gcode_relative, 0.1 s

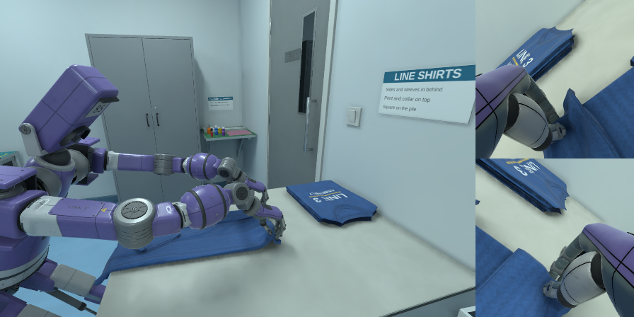R 787 -87 842, 15 1 -99, 99 8 15, 1, tips 18 43 123, 20 60 126, 4 57 125, -12 52 122. L 788 102 843, 16 -1 -99, -98 10 -16, 0, tips 17 -43 123, 16 -59 125, 4 -55 124, -12 -52 121. Base. Camera 572 -747 1334, 14 94 -30, 99 -15 -2

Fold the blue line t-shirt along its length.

T1 G91 G1 X-2.4 Y0.4 Z8.0 A0.2 B-1.3 C0.0 S0.0
T2 G91 G1 X-2.1 Y0.0 Z7.9 A-0.2 B-1.2 C0.0 S0.0
